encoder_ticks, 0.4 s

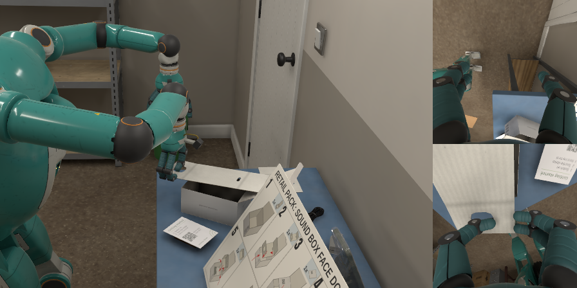R joints 89 39 -73 98 -95 86 14, 446 -36 100, 0 1 -100, -46 -89 -1, 27, tips 0 -23 131, 12 21 130, -12 21 130. L joints 57 75 -41 108 85 -94 -135, 437 331 121, 0 -1 -100, 100 2 0, 118, tips 0 68 146, 12 -67 147, -12 -67 147. Torso joints 471. Base. Camera 420 -1280 834, 10 88 -46, 100 -9 4
3066,2487,1214,3157,965,3031,2212,27,0,-23,131,12,21,130,-12,21,130,2697,2902,1584,3278,3011,979,508,118,0,68,146,12,-67,147,-12,-67,147,471,0,0,2048

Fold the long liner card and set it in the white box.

3051,2479,1202,3152,945,3015,2212,12,0,-12,124,12,13,126,-12,13,126,2697,2902,1585,3278,3011,979,507,118,0,68,146,12,-67,147,-12,-67,147,471,0,0,2048
